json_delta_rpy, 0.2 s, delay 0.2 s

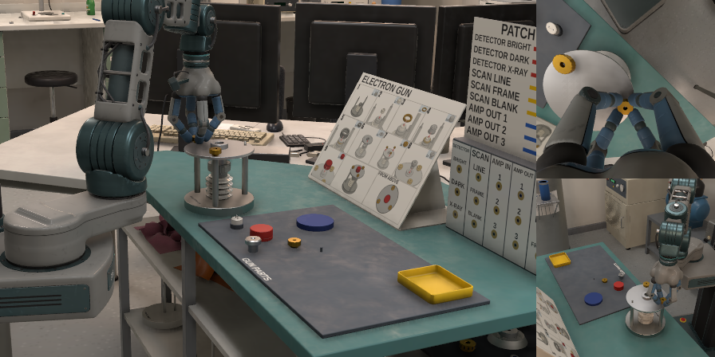R 364 433 158, 0 0 -100, -18 98 0, 20, tips 0 -20 156, 19 0 157, 0 19 157, -20 0 157. Base. Camera 216 -1446 625, 16 94 -29, 99 -16 2

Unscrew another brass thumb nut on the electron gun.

{"arm": {"position": {"x": 0.4, "y": -0.1, "z": 0.0}, "rotation": {"roll": 0.0, "pitch": 0.0, "yaw": 23.9}, "grip": 0.03}}
